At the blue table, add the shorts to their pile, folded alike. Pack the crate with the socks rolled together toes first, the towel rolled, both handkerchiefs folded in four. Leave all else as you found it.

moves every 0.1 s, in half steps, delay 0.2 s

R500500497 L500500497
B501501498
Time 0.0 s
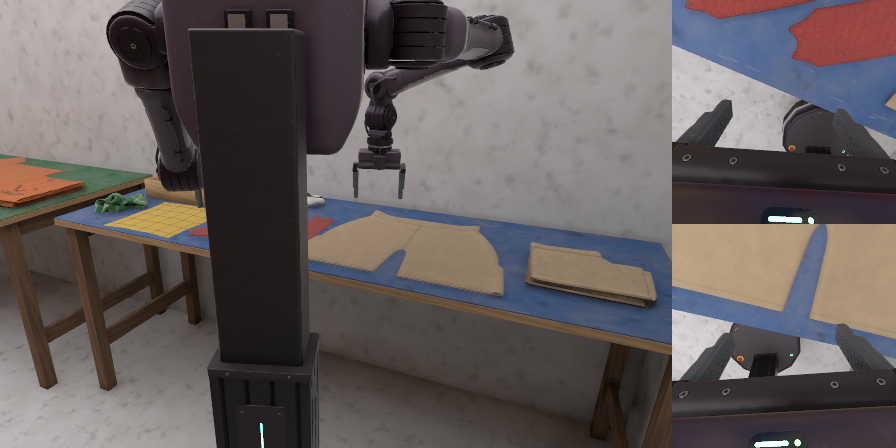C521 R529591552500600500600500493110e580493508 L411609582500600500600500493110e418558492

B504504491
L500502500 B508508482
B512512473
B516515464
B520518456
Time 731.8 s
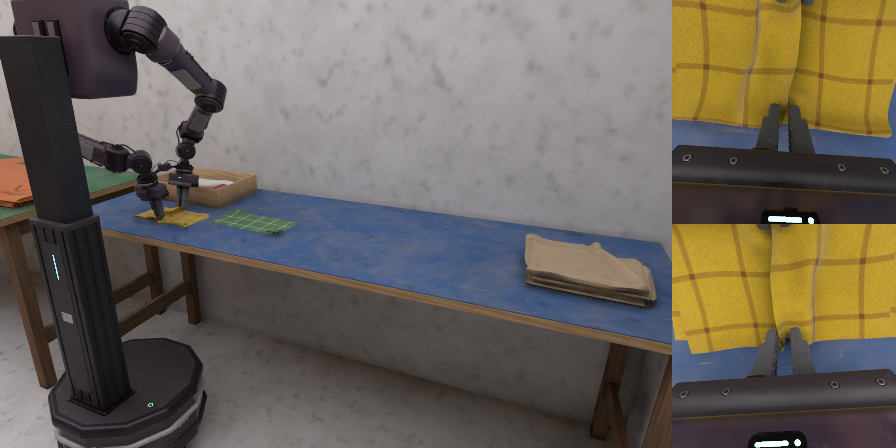C521 R350639671490597478408499539027e396531639 L338639645510597523592500461012e251558637

hold
hold
hold
hold
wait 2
R501500498
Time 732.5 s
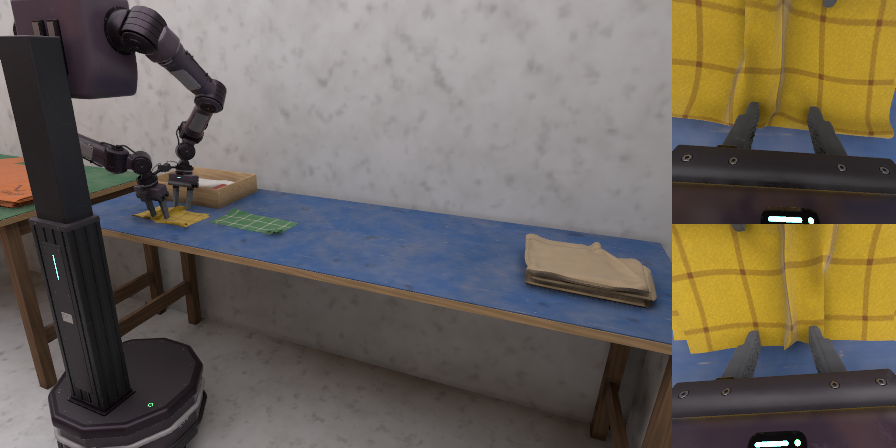C521 R349639671490597478408500539052e395531639 L338639645510597523592500461052e251558637

hold
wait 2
R495484496499500502495 L498484499500500500496
R490468497499500502480 L495468503502500501480
R475468502501500508500 L480468512506500505500
R456476506503500515461 L461476522510500513461
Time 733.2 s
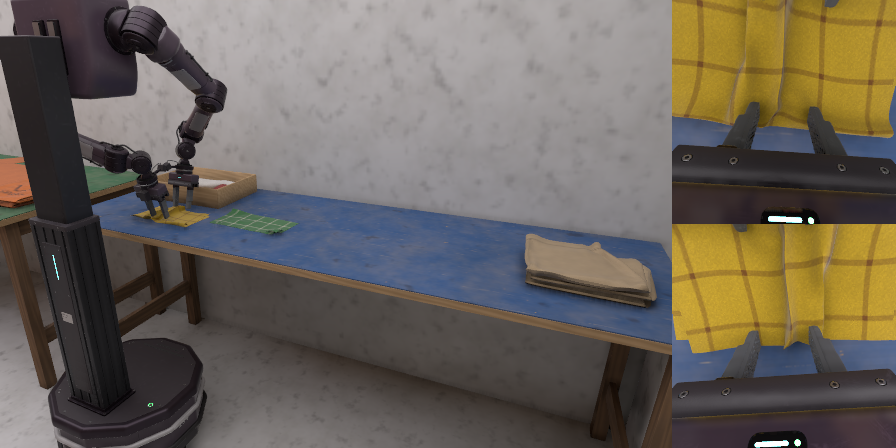C521 R349636671490597477408499539052e397530639 L338636645510597523592500461052e250557639

R432486516505500522500 L438486532512500520500
R418498523507500526480 L425498537514500524473
R427518523508500522500 L431518531511500522500
R448534519507500516500 L448536522507500516500
R471540510 L471542510505500509500
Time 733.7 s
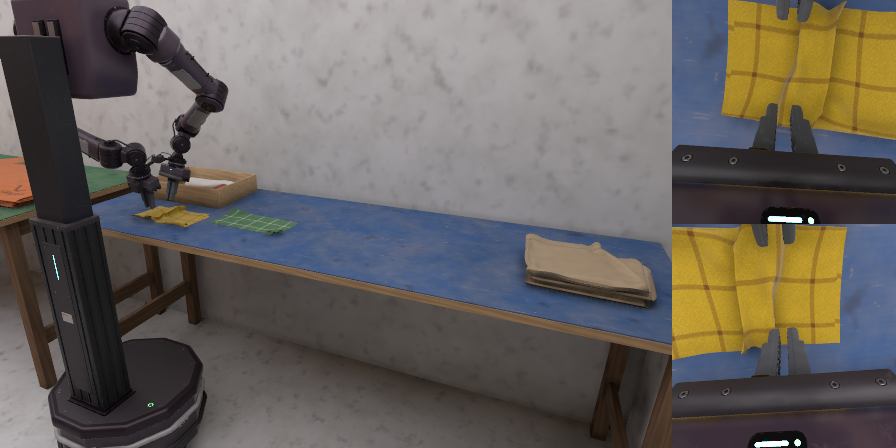C521 R333632675473594481410482539006e394532639 L324632653495594532590518461007e248554654

R490536502 L490536502
R497528500502500501500 L497528497
R500520500 L500520497
R501510498
L498506499
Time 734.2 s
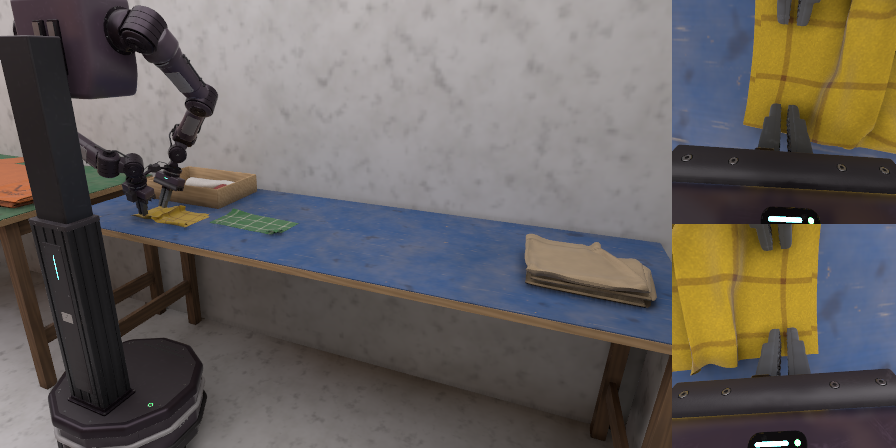C521 R328641677467593483411476538006e387535640 L318641655489593535589525462007e248555650

R501506498
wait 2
R494506501 L494506501
R489506504 L489506504e488496505
R482506506 L482506506
R476504507 L475506508
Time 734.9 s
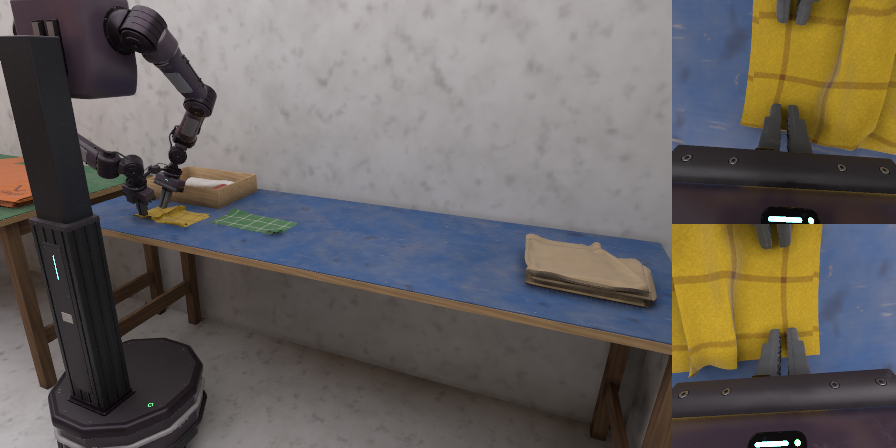C521 R327641678467593484411476538006e385535640 L318641655490593535589524462007e247555651

R474504507 L472506508
R471506507 L475506508
R472506508 L475506508
R474504507 L474506507
R474504507 L472506508
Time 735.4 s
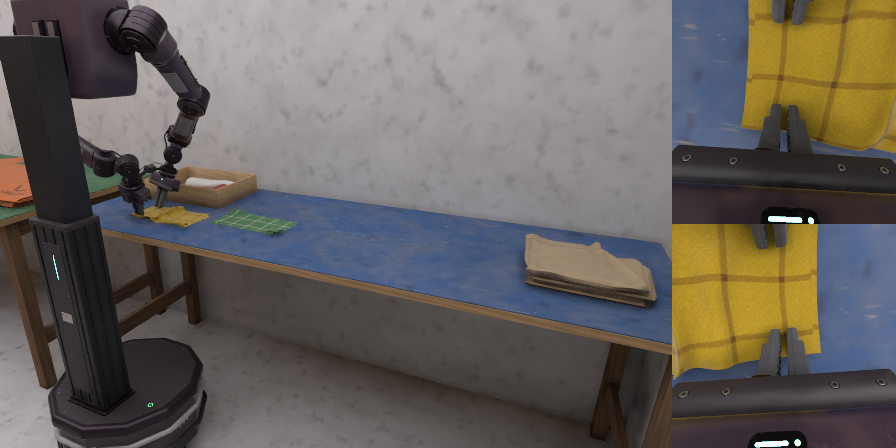C521 R321641680468593484411476538006e378535642 L313641657490593535589524462007e242553651

R474504507 L475506508
R479506506 L479506506
R485506503 L483506504
R492506501
hold
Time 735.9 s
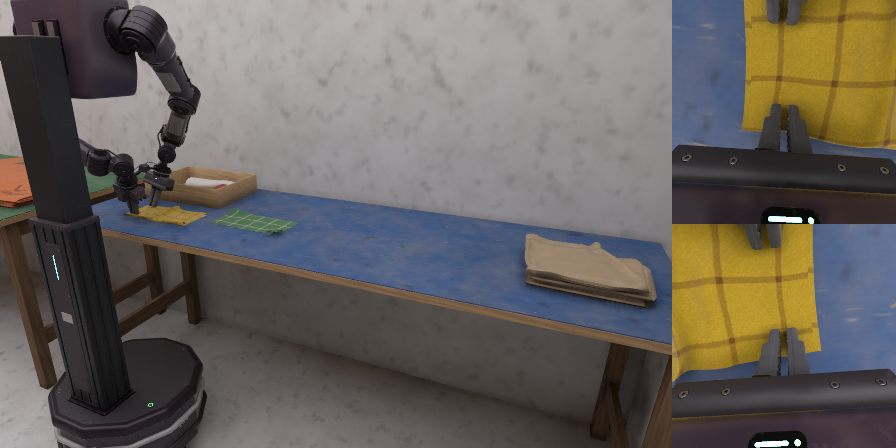C521 R315641682468593484411476538006e371534644 L308641659490593535589524462007e237552651

L494506501
hold
R498504499
R500494497 L497496500
R505484497500500500505 L497484500500500500506
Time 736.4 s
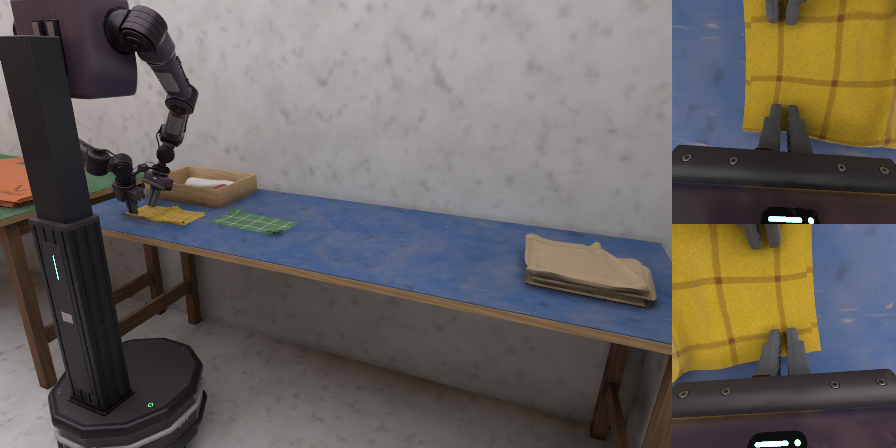C521 R314641683468593484411476538006e370534644 L307641660490593535589524462007e237551651

R518472491500500497500 L505472497500500497500
R531466484498500493515 L516466490497500495516
R554470475495500488500 L543470479493500489500
R572478466491500485519 L571478468493500484510
R578490466491500482500 L580490462492500481500
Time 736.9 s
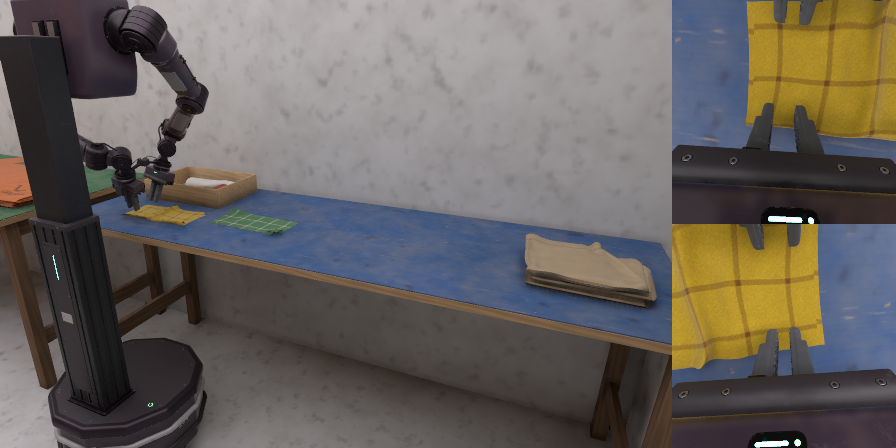C521 R321634680473595482410481539022e382532644 L311634658494595532590518461023e236551652

R574500467491500480505 L575500466492500481504
R557506472492500481500 L559506473494500482500
R541508479495500488500 L542508480496500486500
R523506488495500493500 L522506489496500492500
L507502495
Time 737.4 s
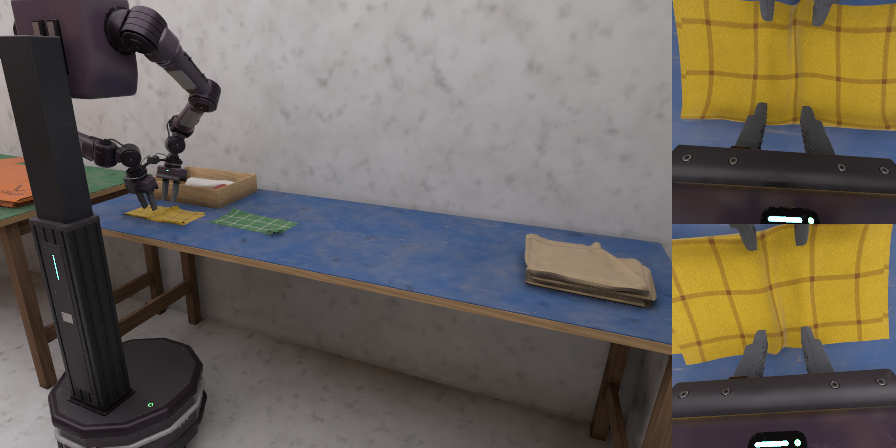C521 R339633672487596475408498540036e390531642 L329633650510596526592501461036e242555643

hold
hold
hold
hold
R496510499 L498510499500500500506
R492518501 L497520497500500500514
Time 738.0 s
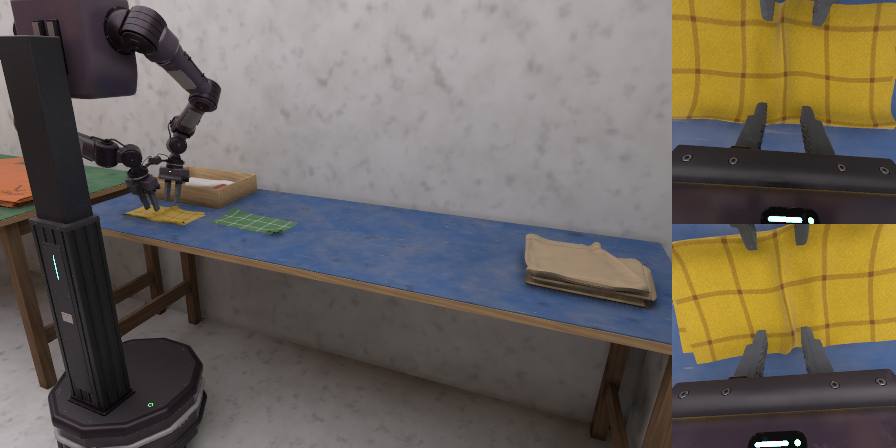C521 R340633672489596474408500540036e390531642 L330633649511596525592500461036e241555642

R492526501 L497528497
R494530501 L498530499
R497530497 L498530499e505502497
R500526497 L500526497
R498518499 L500518497
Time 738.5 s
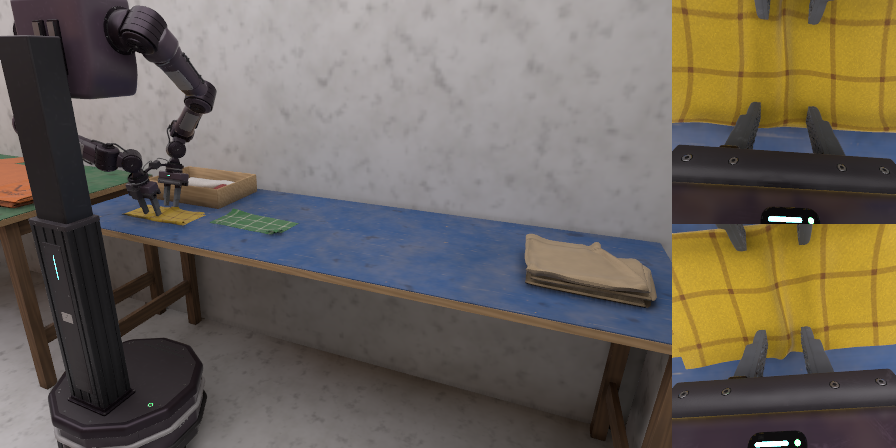C521 R338639672489596474408500540036e384533643 L330639650511596525592500461050e242555640

R500512500 L500512497
R498506499503500500497
R498506499503500500507
R501506498500500500500
hold
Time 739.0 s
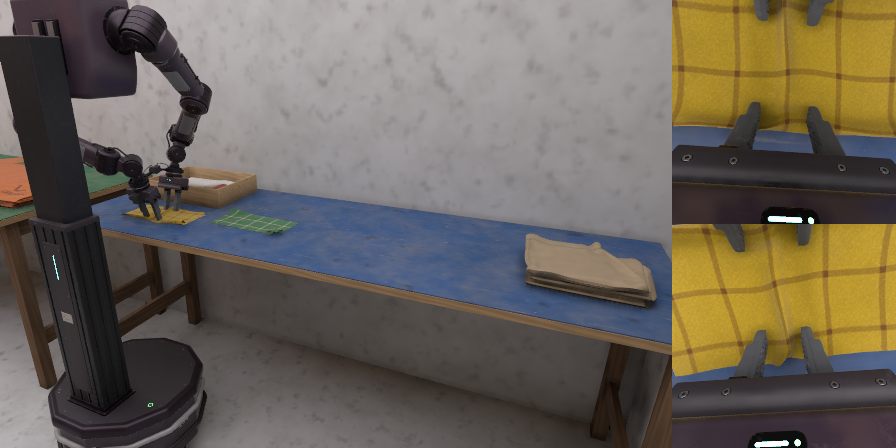C521 R338642672489596475408500540036e383533642 L330642649511596525592500461050e243555639

hold
hold
hold
R501506498500500500509
hold
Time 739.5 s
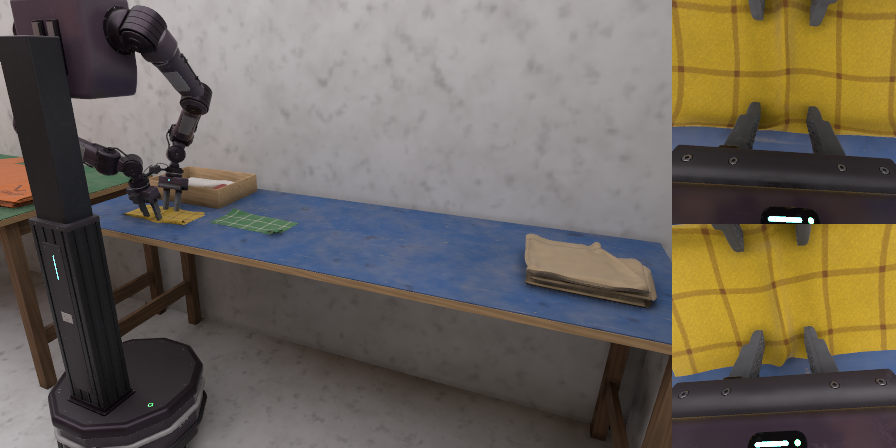C521 R338642672489596474408500540042e383533642 L330642649511596525592500461050e243556639

hold
hold
R503506497500500500497 L498508499500500500497
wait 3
R501506498500500500497
L498508499500500500497
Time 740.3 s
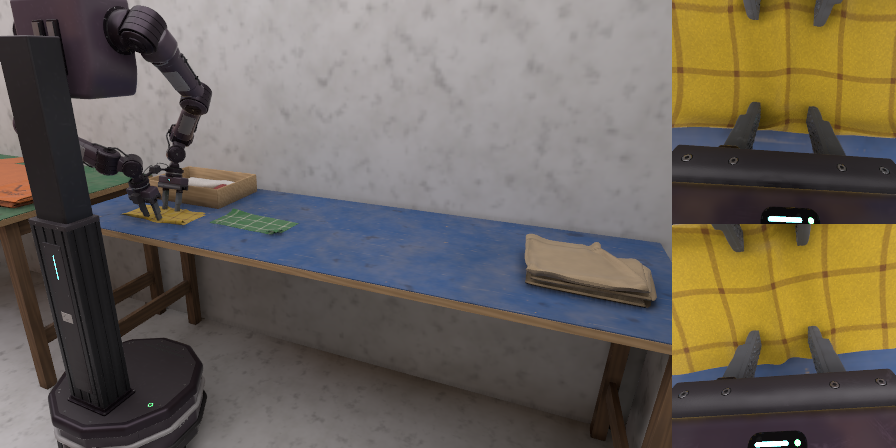C521 R338642672489596474408500539048e382533643 L330642649511596525592500461047e243556639

R500506497500500500497
L498508499500500500497
R501506498500500500497
L498508499500502500497
R501506498501500498497
